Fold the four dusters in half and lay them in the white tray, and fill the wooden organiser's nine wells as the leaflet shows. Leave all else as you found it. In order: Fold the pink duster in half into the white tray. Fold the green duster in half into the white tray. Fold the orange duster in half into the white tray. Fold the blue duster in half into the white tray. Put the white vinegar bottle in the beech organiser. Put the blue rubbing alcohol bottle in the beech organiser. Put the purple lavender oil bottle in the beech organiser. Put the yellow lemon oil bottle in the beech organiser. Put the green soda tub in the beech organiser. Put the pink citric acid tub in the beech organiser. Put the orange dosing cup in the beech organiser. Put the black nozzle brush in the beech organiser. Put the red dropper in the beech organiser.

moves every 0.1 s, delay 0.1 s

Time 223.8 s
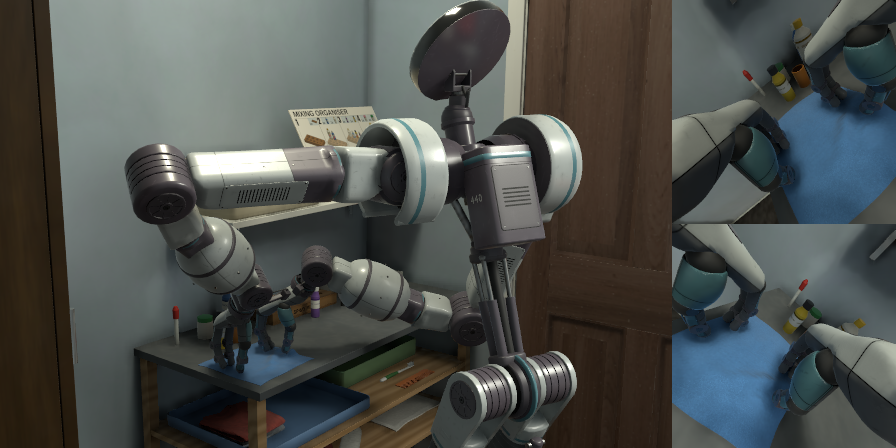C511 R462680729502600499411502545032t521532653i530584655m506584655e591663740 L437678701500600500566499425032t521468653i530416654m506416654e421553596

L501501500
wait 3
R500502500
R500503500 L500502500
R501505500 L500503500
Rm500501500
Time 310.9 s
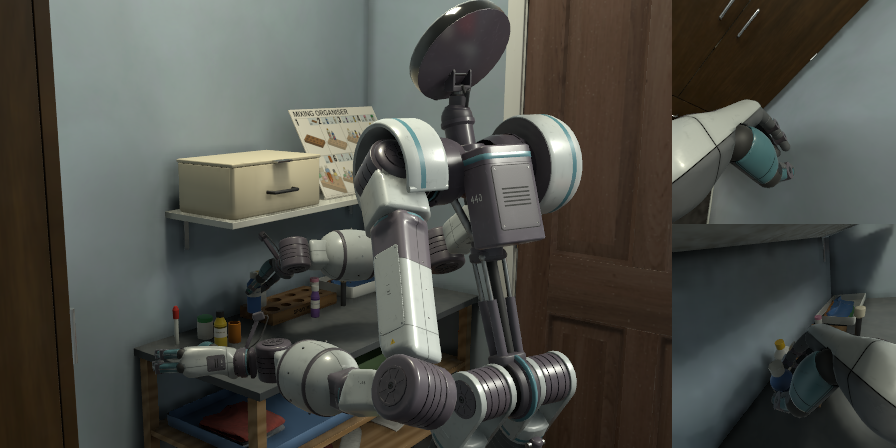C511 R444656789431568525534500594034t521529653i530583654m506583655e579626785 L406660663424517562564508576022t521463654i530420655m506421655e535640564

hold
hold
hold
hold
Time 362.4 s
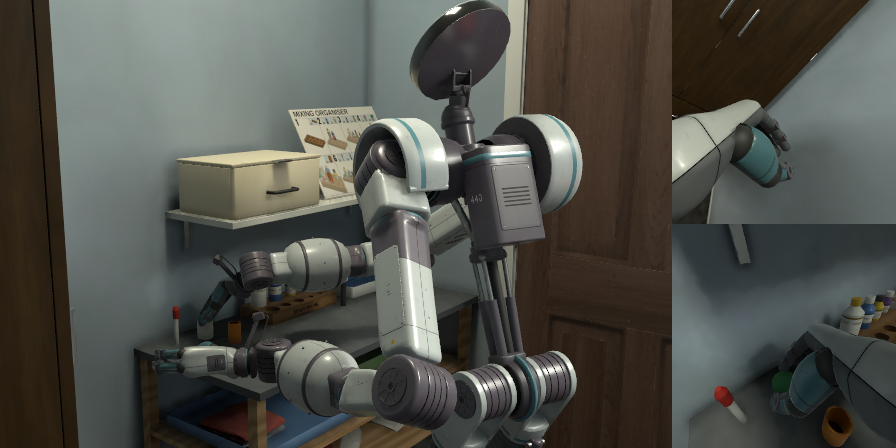C511 R410670762438579499498500600041t522527653i530587655m506589655e554623769 L406660663423517562564508577022t521463654i530420655m506421655e535640564

Ri500499500m500494500
Rt500502499i500497499m500499499
Rt501508499i500494499m500499499
Rt501513498i500492498m500498499
Rt501514498i500491498m500496499
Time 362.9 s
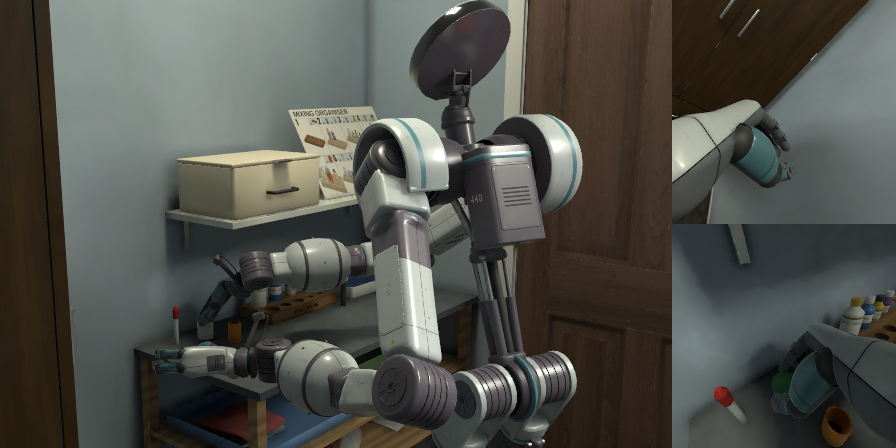C511 R410670762438579499498500600038t521527653i530585655m506586655e554623769 L406660663423517562564508577022t521463654i530420655m506421655e535640564

hold
Ri500491498
hold
Rt501513497
Rt501514497i499490498
hold
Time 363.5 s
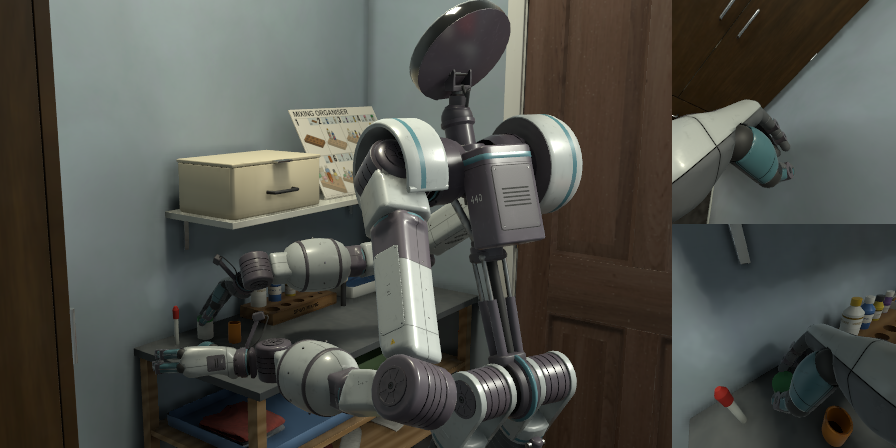C511 R410670762438579499498500600037t522528653i530584655m506586655e554623769 L406660663423517562564508577022t521463654i530420655m506421655e535640564

hold
R502496501
R504491502
R506488502
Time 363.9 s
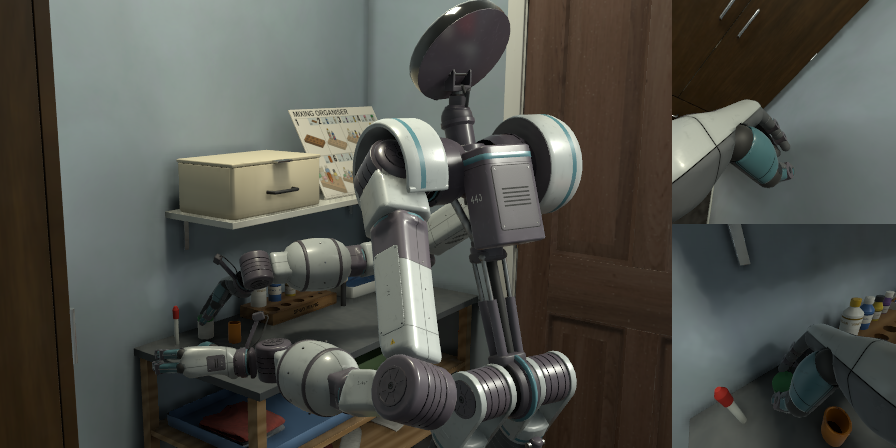C511 R411669762438579499498500600037t521528653i529585655m506586655e554623770 L405660663423517562564508577022t521463654i530420655m506421655e535640564

R507488502
R512490506500503500500e507498509
R517491510500505500500e510498511
R521492513500505500500e512494515
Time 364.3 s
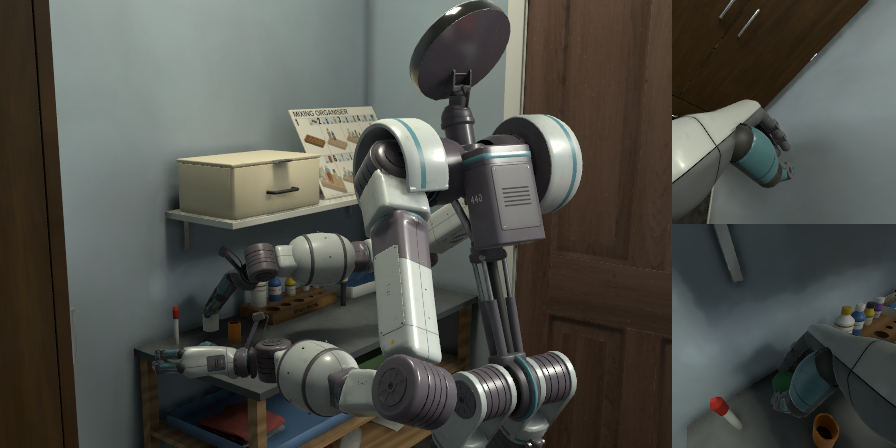C511 R415665764438579500500500600037t521528653i529585655m506586655e556623773 L406660663423517562564508577022t521463654i530420655m506421655e535640564

R521491513500505500500e512493515
R521492513500506500500e512497512
R521494512499506499500e513501509
R523494516500506499500e515502509
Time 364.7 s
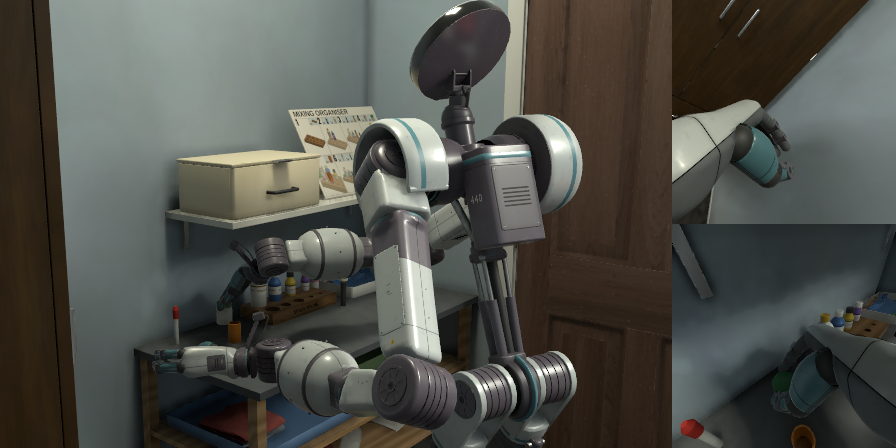C511 R424661770438578505508500600037t521528653i529585655m506586655e562621778 L406660663423517562564508576022t521463654i530420655m506421655e535640564

R526496518500507500500e517502510
R528499520500508500500e518504509
R527498520500508500500e518503508
R527497520500508500500e517503508
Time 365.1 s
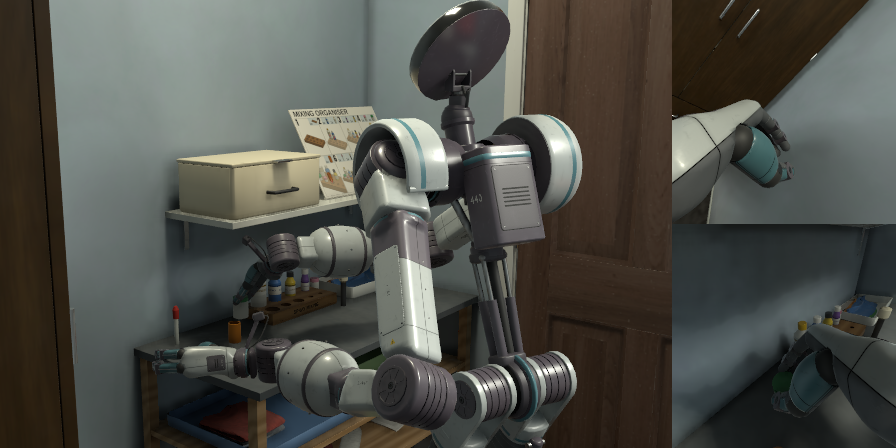C511 R435660778439579512519500598037t521528653i529585655m506586655e569622782 L406660663423517562564508576022t521463654i530420655m506421655e535640564

R526498519500508500500e517502508
R524500520500508499500e515502507
R521499521500508500500e513501506
R519501522500507500500e512501505
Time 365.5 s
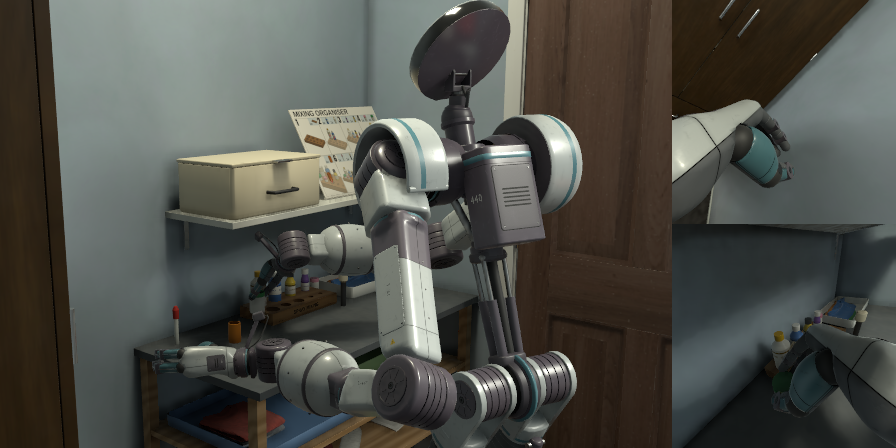C511 R446659787441579518530500595037t521528653i529585655m506586655e577623786 L406660663423517562564508576022t521463654i530420655m506421655e535640564

R518500521500507500500e512501505
R514500519500506500500
R509501515500504499500
R507501514500504499500
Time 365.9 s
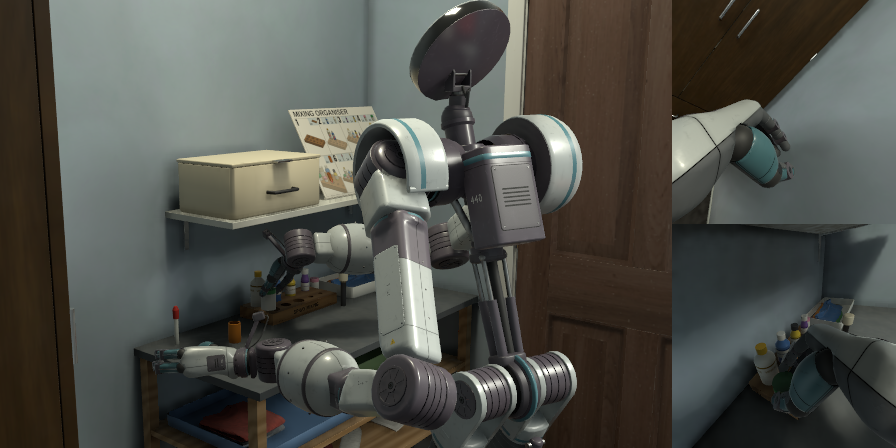C511 R453659795443579523538500592037t521528653i529585655m506586655e582624788 L406660663423517562564508577022t521463654i530420655m506421655e535640564

R506500513500504500500
R504501509
hold
hold
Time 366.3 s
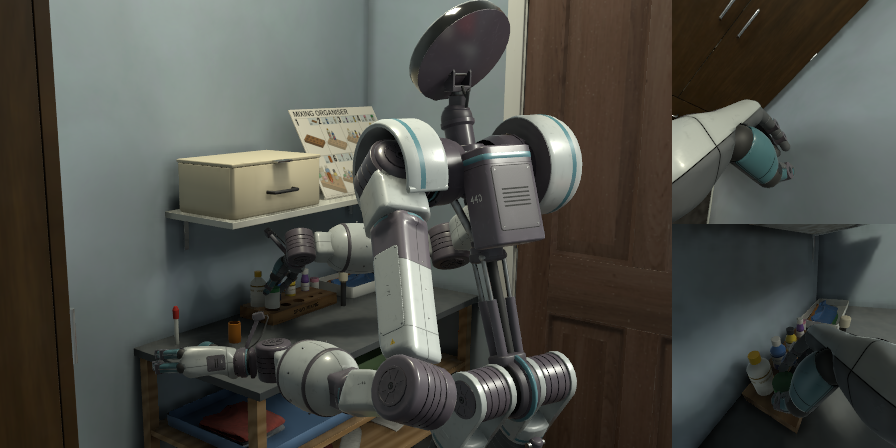C511 R455660800444579526542500591037t521528653i529585655m506586655e583624788 L406660663423517562564508577022t521463654i530420655m506421655e535640564

hold
R500499500
R500499502
R500500503
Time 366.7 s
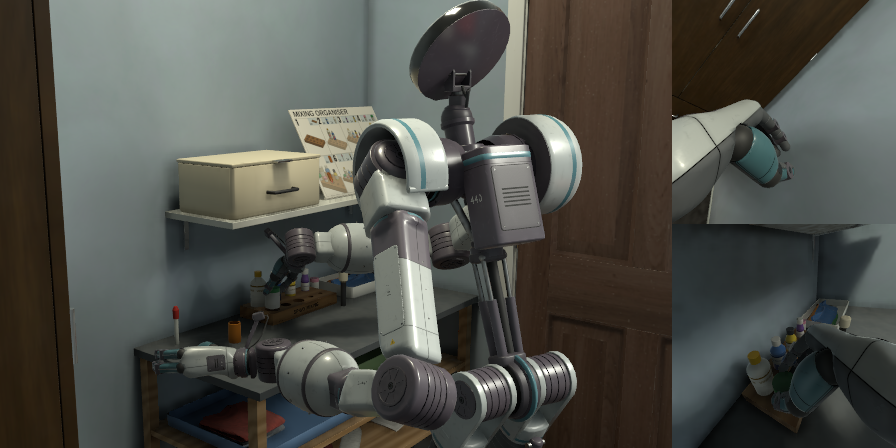C511 R455660800444579526542500591037t521528653i529585655m506586655e583624788 L406660663423517562564508577022t521463654i530420655m506421655e535640564

R500502502
R500502501
R500502500
R501502500
